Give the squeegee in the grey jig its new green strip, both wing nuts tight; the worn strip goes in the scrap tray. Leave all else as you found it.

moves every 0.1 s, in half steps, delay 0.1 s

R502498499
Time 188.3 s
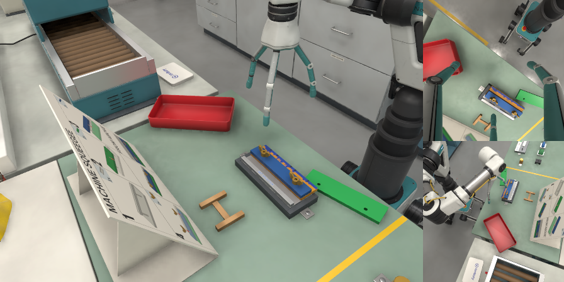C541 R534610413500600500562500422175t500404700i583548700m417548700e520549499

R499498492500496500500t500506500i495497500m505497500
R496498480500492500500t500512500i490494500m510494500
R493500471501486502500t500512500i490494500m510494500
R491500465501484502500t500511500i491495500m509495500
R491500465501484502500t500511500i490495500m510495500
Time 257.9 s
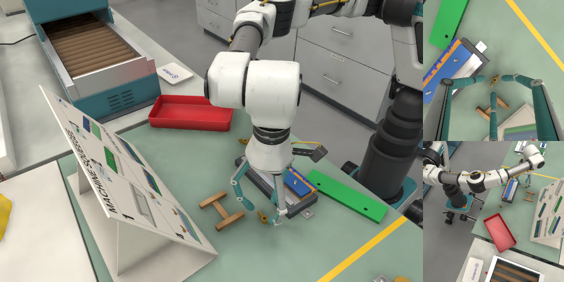C541 R521633349500600500431500428050t500468699i527516699m473516699e534564436

R545458620500532500500
R548486623501534497500
R542510606501530497500
R531522572501522497500
R521526539
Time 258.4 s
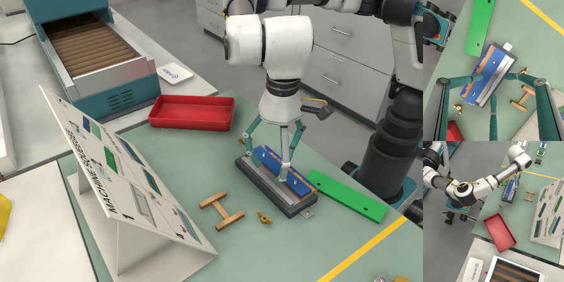C541 R529628373500600499416499446059t500464699i532518699m469518699e522559462

R511526515
R506524504
R503520501
R502512499
hold
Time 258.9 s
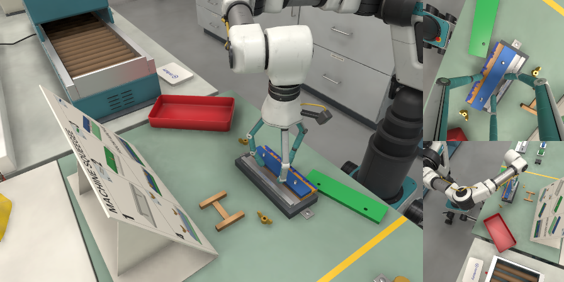C541 R530633375500600500415500448060t500464699i532518699m469518699e521561464

hold
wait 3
R504500499
R504502499
R503504501
R503504501
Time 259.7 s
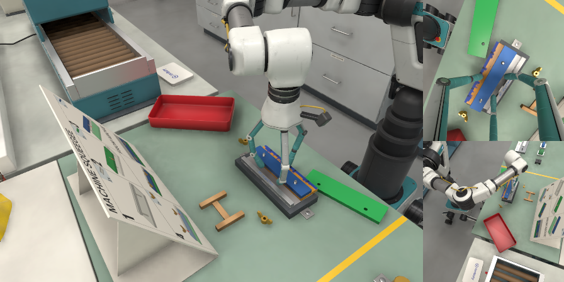C541 R530634375500600500415500448060t500464699i532518699m469518699e521562464

R503504501
R502506499
R502498499
hold
Rt500499501
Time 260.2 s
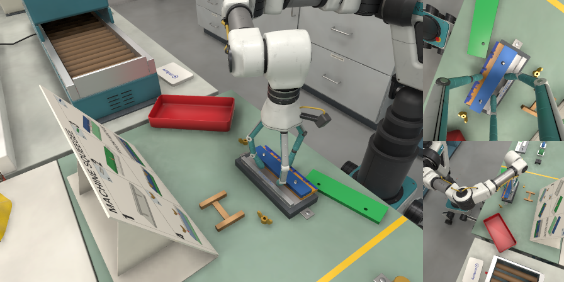C541 R530634375501600500415501448059t500464699i532518699m469518699e521562464

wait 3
Rt500503500i497499500m503499500
Rt500509500i492496500m508496500
R502502499t500512500i490495500m510494500
R502502499t500511500i490494500m509494500
Rt500503499i497498499m504497499
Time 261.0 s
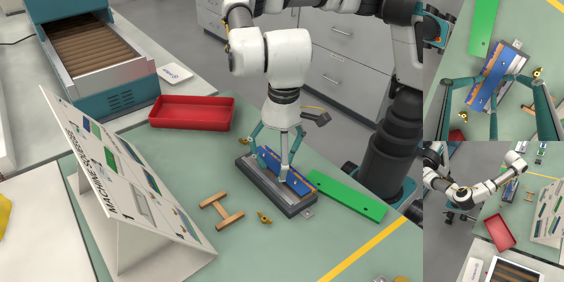C541 R530634375501600500415501448043t500472700i523514699m476515700e521562464

Rt500507497i494495497m507494497
R502502499t500508497i493494497m508493497
Rt500510498i493493498m508493498
R502492499m506493498
R502486499i496493499m504492498
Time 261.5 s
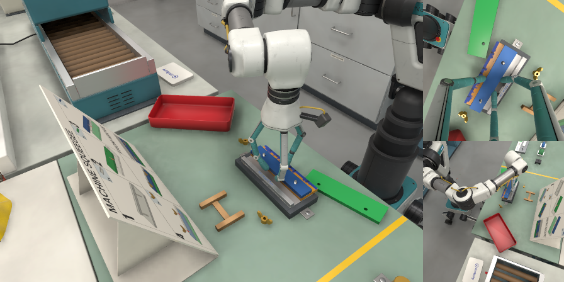C541 R530634375501600500415501448036t500473699i519513698m481513699e521562464

R504478499
R504470501
R504468499i497493499m503492499
R499468498
R491470492
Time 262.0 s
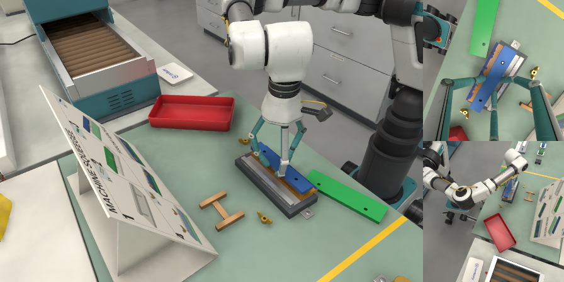C541 R530630375500600500415500448036t500472699i519512699m481513699e521560464

R476470483i498492498m502492498
R444476463
R413482444
R391490430
R383500424i499492499m501492499
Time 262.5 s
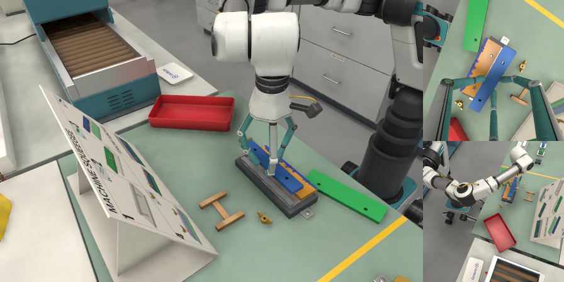C541 R519625368501600500415501448036t500472699i519512698m481512699e524559455

R389518429
R400536436499498504500
R427552454
R457556472
R482550489
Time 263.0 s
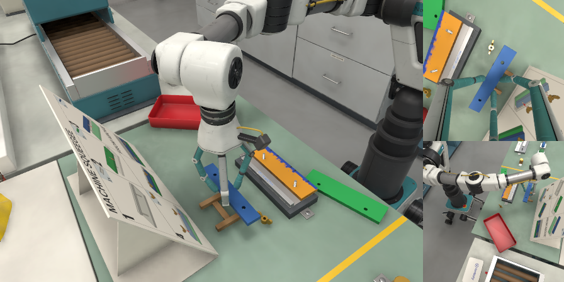C541 R497632354501600501415501447036t500471699i519512699m481512699e535565435

R495538497499500503500t500510498i499494499m501494499
R500524500t500504499i500497499m501497499
R504512501t500499500i501500500m499500500
R504502501t500499500i501501500
Rt500499500i502501500m498501500
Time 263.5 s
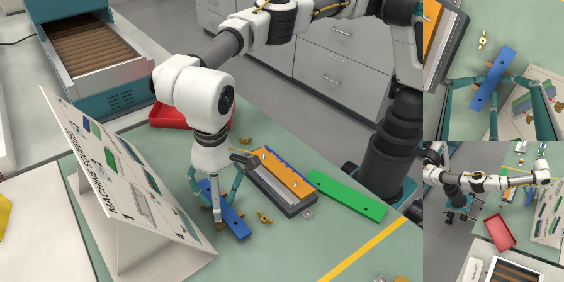C541 R495639353500600500415500447038t500470700i520512698m480512699e535568434

Rt500498500i503501500m497501500
Rt500496500i505502500m495502500
Rt500495500i507504501m493504501
Rt500498500
Rt500501500i504502501
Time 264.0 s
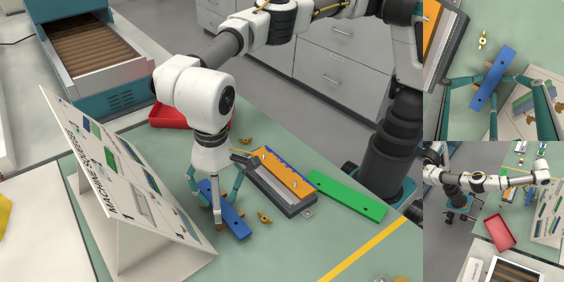C541 R495639353500600500415500447052t500465700i527516699m474516699e535568434

Rm496501500
R505498503i503501500m496501500
Ri504501500m495501500
Rm497501501
Ri504501501m498501501
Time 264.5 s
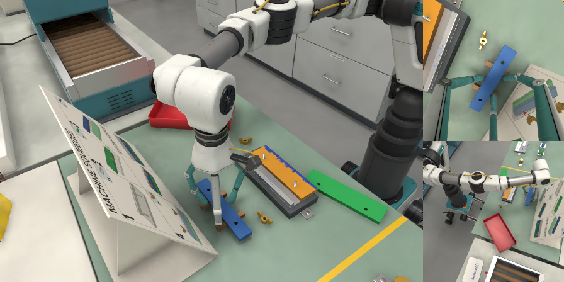C541 R496639353500600500415500447055t500466700i529517699m470517699e535568435

hold
Ri499500500
R503496501i499500500
R503486501
R504474501t500495500i503502500m495503500
R507462502t500490500i508505500m492505500
R520454510t500487500i511507500m490506500
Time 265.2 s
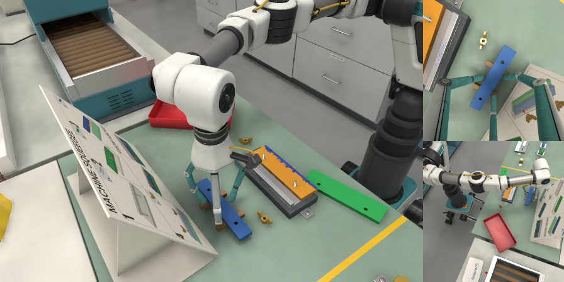C541 R496636353500600500415500447062t500463700i532518700m467519700e535566434

R542446526
R571448544
R597458561
R616478572i501500500
R621492577e462488590
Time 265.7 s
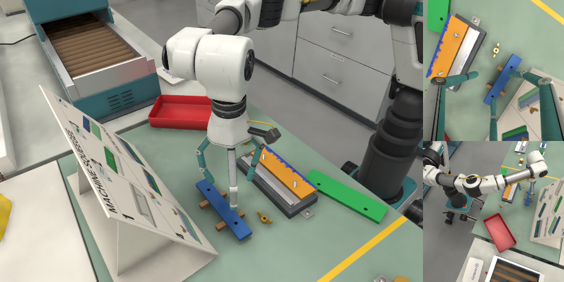C541 R506627360499600500415499447083t500452700i541524700m458524700e528561447

R618506573
R607520564
R585534550501498497500
R553540529
R526538515
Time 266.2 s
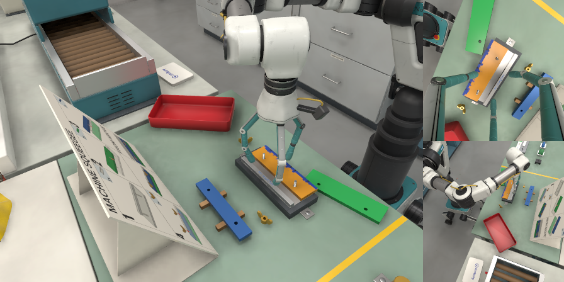C541 R530630375499600499415499447083t500452700i542524700m458524700e521561464

R509532503
R504524501t500504500i496498500m504498500
R502514499t500510500i491495500m509495500
R502508499t500512500i490494500m511494500
Rt500502500i497498500m503498500
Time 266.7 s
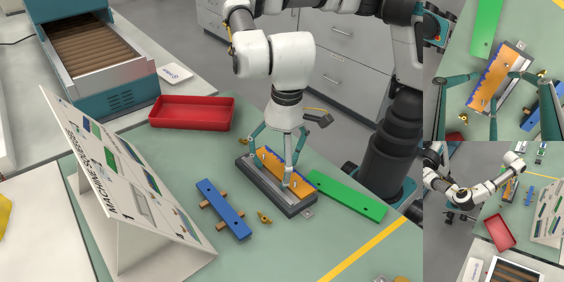C541 R532636376500600500416500446070t500459700i536521700m463521700e521563465

Rt500505499i494496499m508496499
Rt500509498i490494498m511493498
Ri491494498
Rt500512498i491492498m509493498
R504498501i494492499m508492499
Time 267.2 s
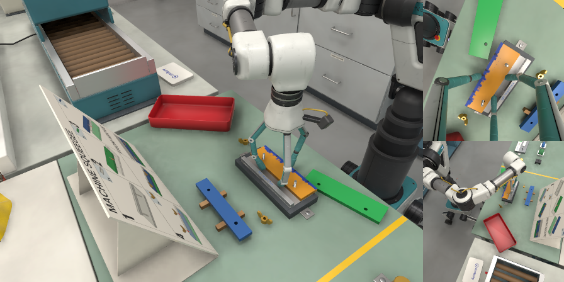C541 R532636376500600500416500446061t500461699i530520699m470519699e521563464

R504492501t500510499m507492499
R504484501i494491499
R502476499
R502470499t500511498i495492498m504492498
R502468499
R504468499i496491499m504491499
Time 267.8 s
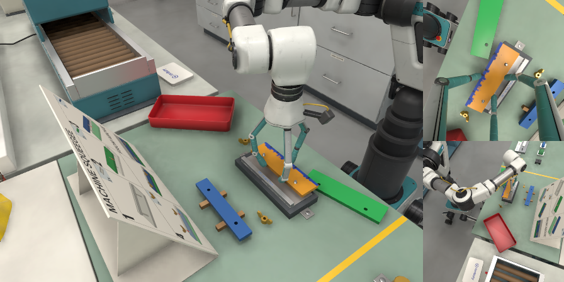C541 R532632376500600500416500446060t500460699i530518699m470518699e521561465

R503468501500502500500
R498470507502506499500
R489470518502518499500m503492498
R473472540500538500500i491494498m509494498
R449478571500566500500e485488578
